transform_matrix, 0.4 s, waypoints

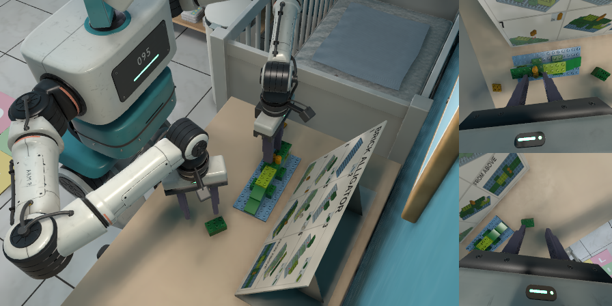R 380 -180 117, 1 0 -100, -78 -62 -1, 54. L 445 71 83, 0 0 -100, -2 -100 0, 38. Base. Camera 699 -569 977, -31 52 -79, 88 47 -4
right matrix: 0.621 -0.784 0.005 0.380 -0.784 -0.621 0.002 -0.180 0.001 -0.005 -1.000 0.117; gripper: 0.054
left matrix: 1.000 -0.018 0.003 0.445 -0.018 -1.000 -0.004 0.071 0.003 0.004 -1.000 0.083; gripper: 0.038
base: 0.000 0.000 0.000

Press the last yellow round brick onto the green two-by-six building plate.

right matrix: 0.621 -0.784 0.005 0.380 -0.784 -0.621 0.002 -0.180 0.002 -0.006 -1.000 0.117
left matrix: 0.984 -0.180 0.005 0.418 -0.180 -0.984 -0.006 0.139 0.006 0.005 -1.000 0.113
